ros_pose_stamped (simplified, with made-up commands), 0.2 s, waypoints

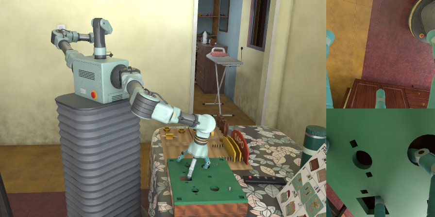R 63 -605 73, -5 19 -98, -7 -98 -19, 110, tips 0 -88 143, 43 23 147, -46 24 149. L 361 502 338, 0 0 -100, 0 -100 0, 142, tips 0 82 147, 71 -41 147, -71 -41 147. Base. Camera -886 -1298 737, 70 65 -30, 68 -73 1
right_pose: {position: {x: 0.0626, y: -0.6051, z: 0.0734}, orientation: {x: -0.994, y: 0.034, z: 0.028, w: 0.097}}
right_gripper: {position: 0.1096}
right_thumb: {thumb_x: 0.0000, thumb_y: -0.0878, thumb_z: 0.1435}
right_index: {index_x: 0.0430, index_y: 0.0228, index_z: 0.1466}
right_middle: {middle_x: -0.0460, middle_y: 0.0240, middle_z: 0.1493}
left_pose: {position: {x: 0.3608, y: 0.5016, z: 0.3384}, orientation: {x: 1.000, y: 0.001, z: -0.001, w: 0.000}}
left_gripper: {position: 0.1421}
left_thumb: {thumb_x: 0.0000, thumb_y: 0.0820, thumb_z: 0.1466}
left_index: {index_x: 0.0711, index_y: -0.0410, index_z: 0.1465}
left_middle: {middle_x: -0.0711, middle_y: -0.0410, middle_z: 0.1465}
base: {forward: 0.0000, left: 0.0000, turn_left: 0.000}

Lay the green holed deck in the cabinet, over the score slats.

right_pose: {position: {x: 0.0614, y: -0.6058, z: 0.0732}, orientation: {x: -0.995, y: 0.030, z: 0.028, w: 0.093}}
right_gripper: {position: 0.0948}
right_thumb: {thumb_x: 0.0000, thumb_y: -0.0870, thumb_z: 0.1439}
right_index: {index_x: 0.0295, index_y: 0.0210, index_z: 0.1452}
right_middle: {middle_x: -0.0315, middle_y: 0.0196, middle_z: 0.1486}
left_pose: {position: {x: 0.3608, y: 0.5018, z: 0.3383}, orientation: {x: 1.000, y: 0.001, z: 0.000, w: 0.001}}
base: {forward: 0.0001, left: 0.0001, turn_left: 0.001}
